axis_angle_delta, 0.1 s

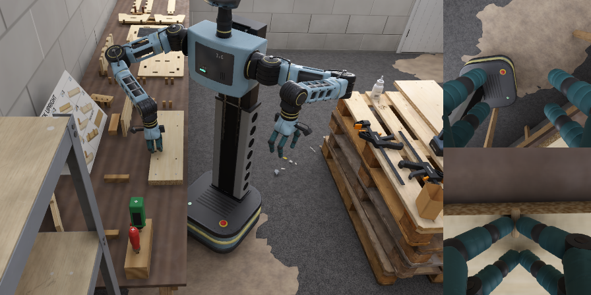R 381 -104 47, -7 9 -99, -78 -62 0, 1, tips 18 -10 130, 19 7 130, -19 8 131, -19 -4 131. L 289 435 280, 0 0 -100, 99 -14 0, 54, tips 19 35 131, 19 -35 131, -19 -35 131, -19 35 131. Base. Camera 1245 798 1105, -64 -42 -65, -58 82 5

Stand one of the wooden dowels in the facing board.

right position: 0.0 0.0 0.0; gripper: 0.0; thumb: 0.0 0.1 0.0; index: 0.0 -0.1 0.0; middle: 0.0 -0.1 0.0; ring: 0.0 0.1 0.0
left position: 0.0 0.0 0.0; gripper: 5.5; thumb: 0.0 0.0 0.0; index: 0.0 0.0 0.0; middle: 0.0 -0.1 0.0; ring: 0.0 0.0 0.0
